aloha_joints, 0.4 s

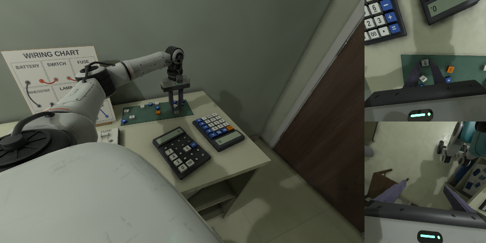R joints 12 128 16 99 -46 108 -162, 300 -410 325, 0 0 -100, 0 100 0, 128. L joints 81 68 -75 72 -96 96 -104, 485 519 39, 0 0 -100, -95 31 0, 34. Torso joints 257. Base. Head 49 40. Camera 126 64 436, 51 57 -64, 75 -66 0
[1.422, 1.179, -1.303, 1.265, -1.667, 1.677, -1.815, 0.27, 0.209, 2.236, 0.276, 1.727, -0.803, 1.886, -2.832, 1.00, 0.257, 0.000, 0.000, 0.000, 0.849, 0.699]

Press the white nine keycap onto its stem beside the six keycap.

[1.399, 1.180, -1.308, 1.266, -1.667, 1.649, -1.823, 0.27, 0.209, 2.236, 0.276, 1.727, -0.803, 1.886, -2.833, 1.00, 0.257, 0.000, 0.000, 0.000, 0.849, 0.699]
